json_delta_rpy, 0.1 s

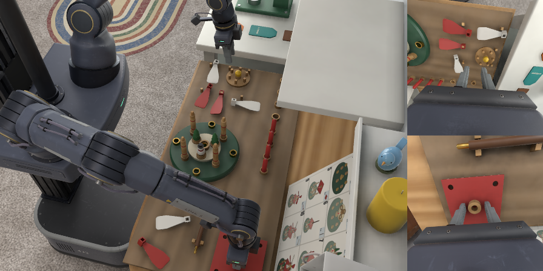R 633 -313 31, 0 0 -100, 0 100 0, 44. L 475 280 156, 14 0 -99, 0 100 0, 28. Base. Camera 672 -711 1106, -17 56 -81, 97 25 -3

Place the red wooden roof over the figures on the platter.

{"right": {"grip": 0.24}}
